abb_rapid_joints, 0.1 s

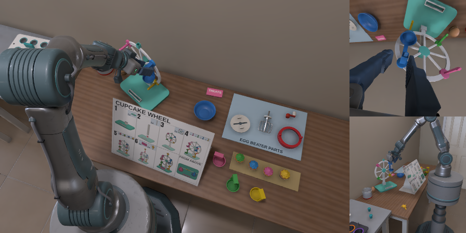R joints -20 20 122 112 -24 -78, 582 99 293, 55 -20 -81, 37 93 2, 36. Torso joints 248. Base. Camera 41 -287 1161, 39 19 -90, 37 -93 -3
MoveAbsJ [-19.7,19.5,121.8,112.1,-23.9,-77.9], vmax, fine, tool0;
g_MoveTo 35.6;
Set_torso [247.9];
Set_base [0.0,0.0,0.0];

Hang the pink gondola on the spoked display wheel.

MoveAbsJ [-18.2,15.1,125.1,111.6,-21.5,-84.2], vmax, fine, tool0;
Set_base [0.1,0.1,0.0];
